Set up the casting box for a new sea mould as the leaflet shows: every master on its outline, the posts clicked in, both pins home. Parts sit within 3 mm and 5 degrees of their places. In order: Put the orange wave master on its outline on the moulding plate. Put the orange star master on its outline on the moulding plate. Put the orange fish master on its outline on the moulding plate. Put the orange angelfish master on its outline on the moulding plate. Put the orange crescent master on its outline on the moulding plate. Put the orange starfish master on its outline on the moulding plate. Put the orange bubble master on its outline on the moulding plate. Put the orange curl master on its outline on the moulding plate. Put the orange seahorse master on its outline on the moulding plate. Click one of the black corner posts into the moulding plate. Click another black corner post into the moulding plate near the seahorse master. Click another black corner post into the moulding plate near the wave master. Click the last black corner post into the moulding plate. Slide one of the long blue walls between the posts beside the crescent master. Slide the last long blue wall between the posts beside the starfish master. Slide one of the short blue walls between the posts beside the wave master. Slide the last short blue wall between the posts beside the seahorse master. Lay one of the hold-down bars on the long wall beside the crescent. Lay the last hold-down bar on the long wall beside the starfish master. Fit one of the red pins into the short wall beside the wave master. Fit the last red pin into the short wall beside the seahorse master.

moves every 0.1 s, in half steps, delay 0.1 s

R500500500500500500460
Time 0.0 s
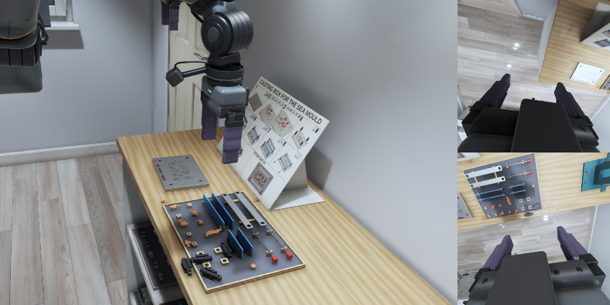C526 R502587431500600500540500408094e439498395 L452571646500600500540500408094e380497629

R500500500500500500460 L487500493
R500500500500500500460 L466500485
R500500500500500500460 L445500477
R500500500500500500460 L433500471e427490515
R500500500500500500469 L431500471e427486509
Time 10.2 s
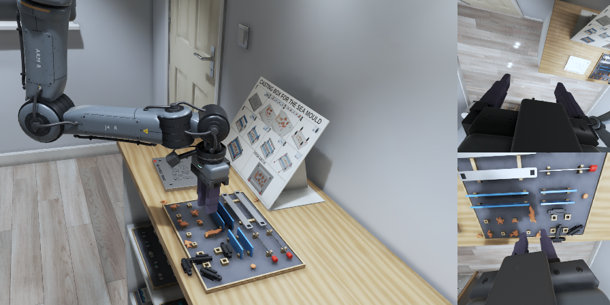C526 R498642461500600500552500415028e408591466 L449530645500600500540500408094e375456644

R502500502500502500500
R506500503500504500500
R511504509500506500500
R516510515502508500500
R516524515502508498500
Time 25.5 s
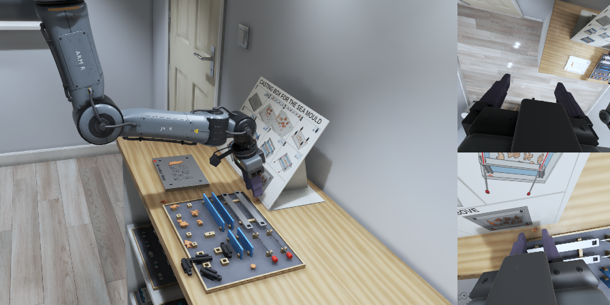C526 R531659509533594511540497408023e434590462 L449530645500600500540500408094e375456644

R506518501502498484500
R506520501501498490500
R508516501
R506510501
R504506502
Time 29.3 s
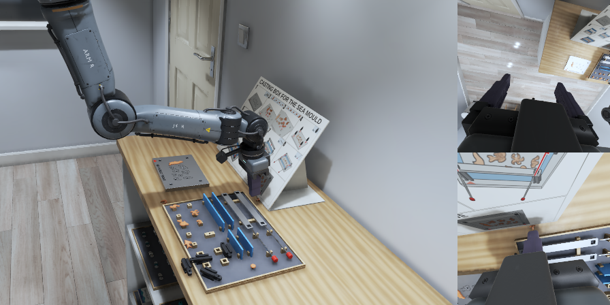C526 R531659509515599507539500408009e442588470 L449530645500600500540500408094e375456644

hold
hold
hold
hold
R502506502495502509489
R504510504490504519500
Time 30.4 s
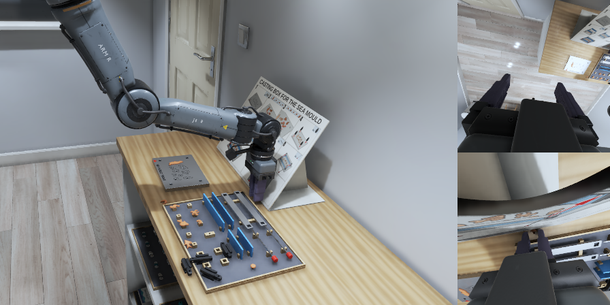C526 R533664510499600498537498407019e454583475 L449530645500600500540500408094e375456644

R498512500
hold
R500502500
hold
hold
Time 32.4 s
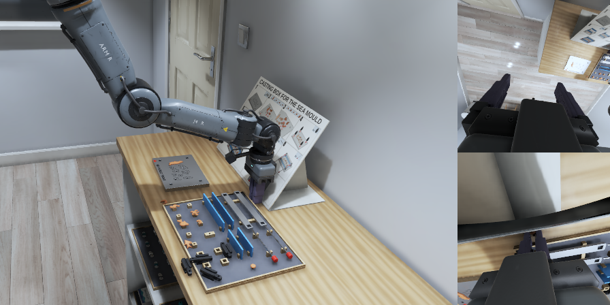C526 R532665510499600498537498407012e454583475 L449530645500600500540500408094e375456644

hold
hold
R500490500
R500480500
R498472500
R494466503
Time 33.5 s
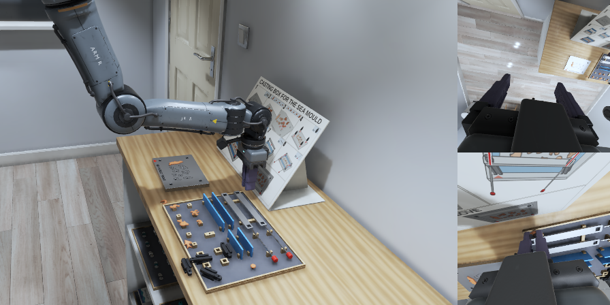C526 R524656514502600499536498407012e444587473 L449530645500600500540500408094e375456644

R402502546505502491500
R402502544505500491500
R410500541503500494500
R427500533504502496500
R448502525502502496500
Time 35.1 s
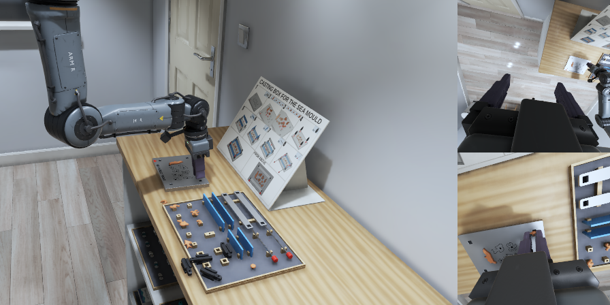C526 R490659529512599504535499406012e423591461 L449530645500600500540500408094e375456644

R500510500
R500510500
R502510500
R500508500
R500504500
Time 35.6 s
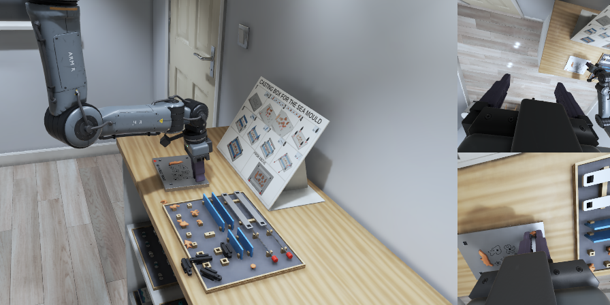C526 R490662529512599504537499407012e424591461 L449530645500600500540500408094e375456644

hold
hold
R500500500500500500515
hold
hold
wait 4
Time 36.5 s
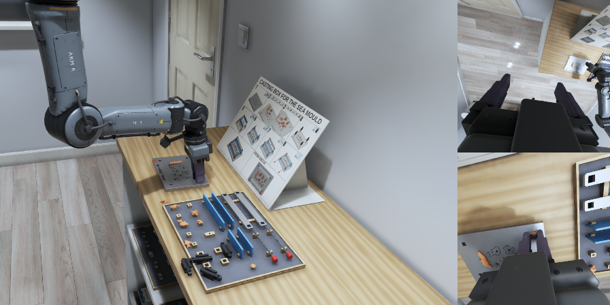C526 R490662529512599504537499407028e424591461 L449530645500600500540500408094e375456644

hold
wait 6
R500492500
R500482500
R500472500500504502500
R500468500498512502500
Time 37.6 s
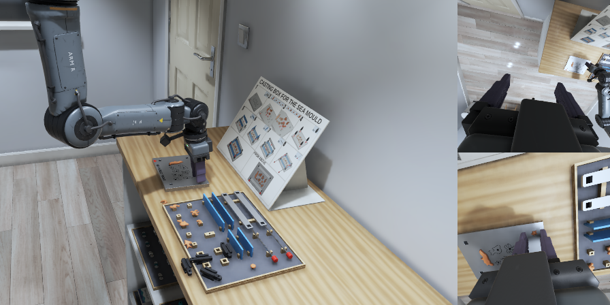C526 R490659529512599504536499407027e423591461 L449530645500600500540500408094e375456644

R500476500498528502500
R504488498498544504500
R504496498501558508500
R504498500501568508500
R502500500501572508500
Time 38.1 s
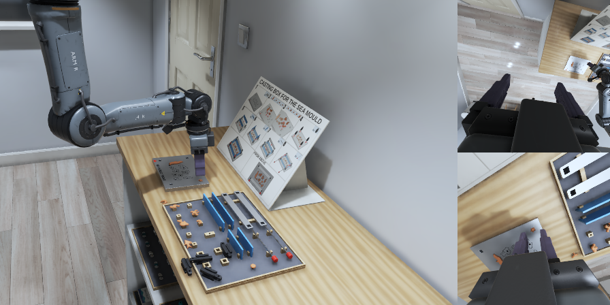C526 R491655529508600500497500400027e426591464 L449530645500600500540500408094e375456644

R504500500503572508500
R502500500503568506500
R502500500503558506500
R502500500502540504500
R502500502502524502500
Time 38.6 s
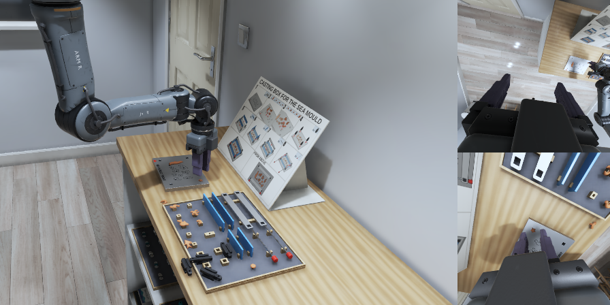C526 R491655529500600500440500420027e426591471 L449530645500600500540500408094e375456644

R500502500500512500500
R500504500
R500506498500500500500
R500506500
R500504500
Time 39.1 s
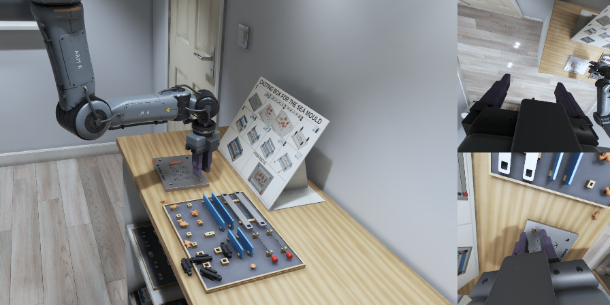C526 R491656529500600500433500425027e425591472 L449530645500600500540500408094e375456644

hold
hold
R500510502500498500495
R500522502500496500500
R500524502
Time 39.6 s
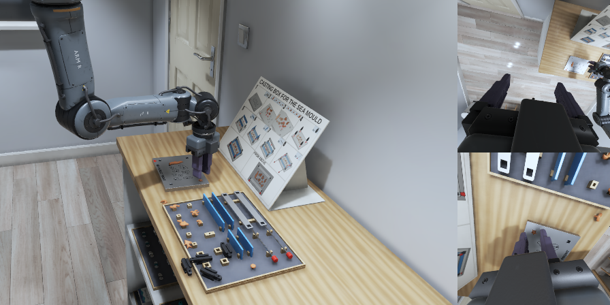C526 R492658529500600500434500424027e425591473 L449530645500600500540500408094e375456644

R500520500
R500514498
R500512500
hold
hold
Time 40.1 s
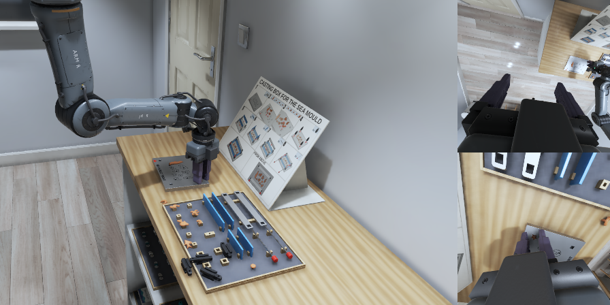C526 R492662529500600500435500424022e424590475 L449530645500600500540500408094e375456644

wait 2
R500500500500500500497
R500500500500500500497
R500500500500500500497
R500500500500500500497
R500500500500500500497
hold
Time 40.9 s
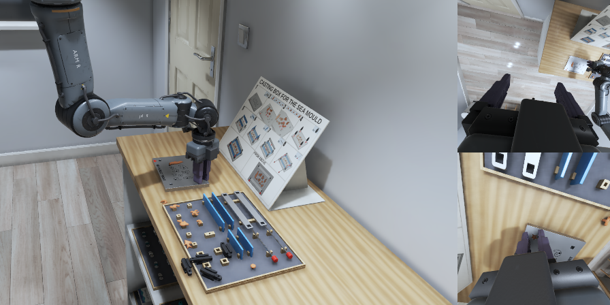C526 R492662529500600500435500424016e424590475 L449530645500600500540500408094e375456644

R500500500500500500497
hold
R500500500500500500497
hold
R500500500500500500497
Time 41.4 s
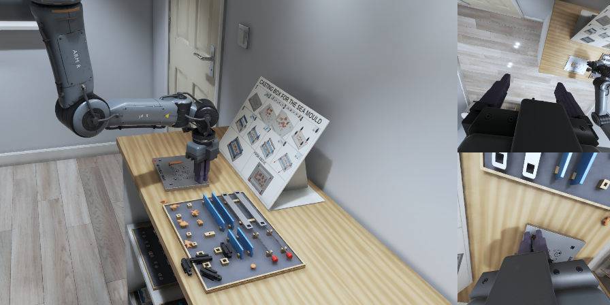C526 R492662529500600500435500424011e424590475 L449530645500600500540500408094e375456644

hold
hold
hold
R500492500
R500482500
R496476502
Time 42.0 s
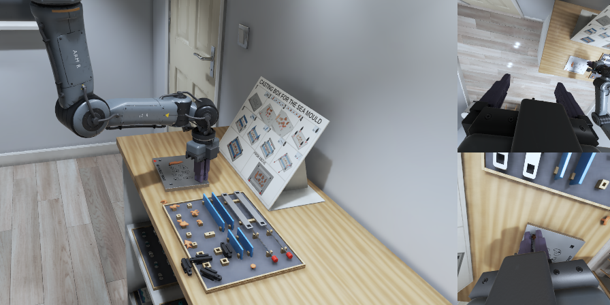C526 R492660529500600500435500424010e424591474 L449530645500600500540500408094e375456644

R491472507500502500500
R477480514500508500500
R462490526500512500500
R444498542500518500500
R435500551500522500500
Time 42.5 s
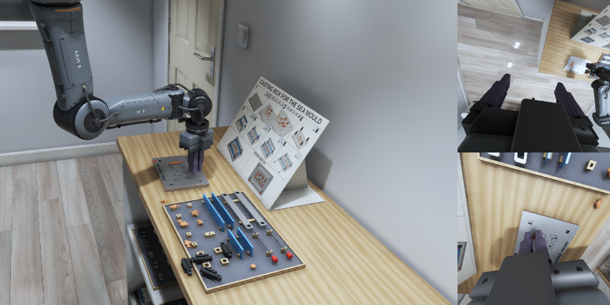C526 R483656535500600500428500431010e424591472 L449530645500600500540500408094e375456644

R431500551500522502500
R434500547500520502500
R451502537500516500500
R468504525500510500500
R483504514500504500500
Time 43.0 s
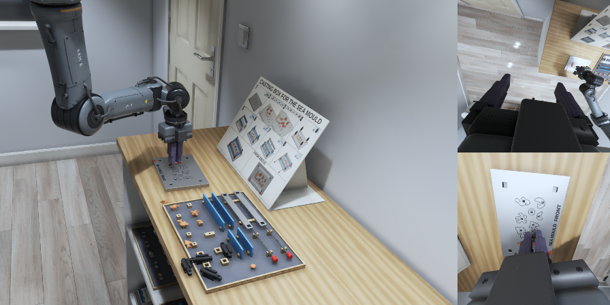C526 R468656546500600500417500444010e422590476 L449530645500600500540500408094e375456644

R492506505500502500500
R498508500
R500506500
R500506500
hold
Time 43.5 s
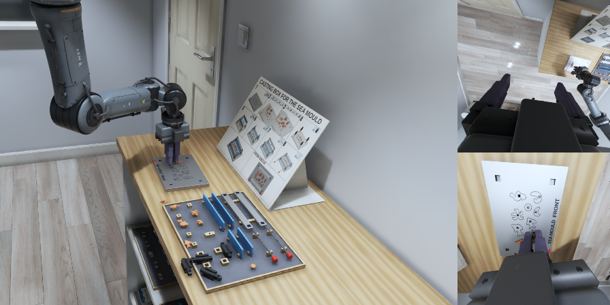C526 R467658547500600500417500444010e420590477 L449530645500600500540500408094e375456644

R500504500
hold
hold
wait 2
R500504500
R500508498
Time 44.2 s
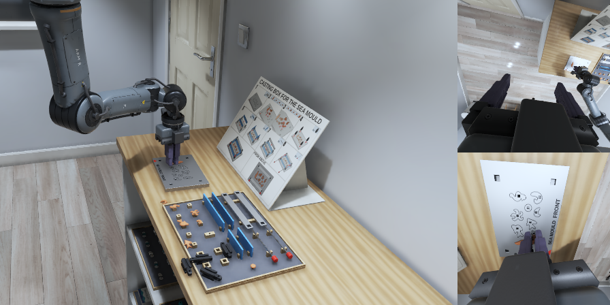C526 R467659547500600500417500444010e420590477 L449530645500600500540500408094e375456644

R500508500
R500508500
R500508500
R500510498
R502510500
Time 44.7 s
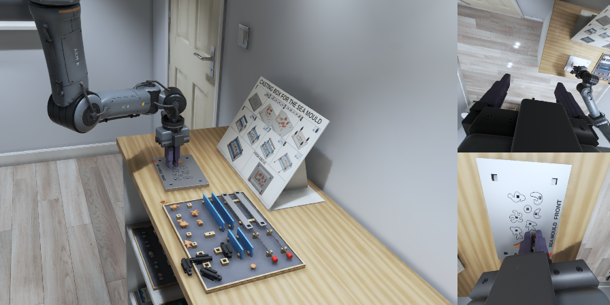C526 R467661547500600500417500444010e418590478 L449530645500600500540500408094e375456644

R500508500
R500504500
hold
hold
R500502498500500500513
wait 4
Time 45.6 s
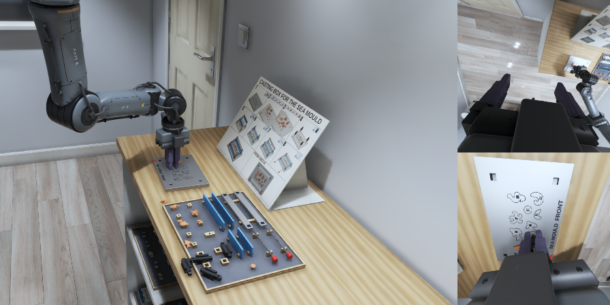C526 R467662547500600500417500444010e418590479 L449530645500600500540500408094e375456644

hold
hold
hold
R500492502
R500480500
R503468492
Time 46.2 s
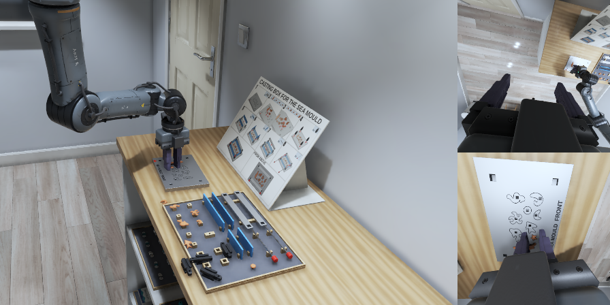C526 R467661547500600500417500444023e419590478 L449530645500600500540500408094e375456644

R506462477
R510464455500496500500
R513472430500492500500
R519486406498492502500
R523496393498492502500
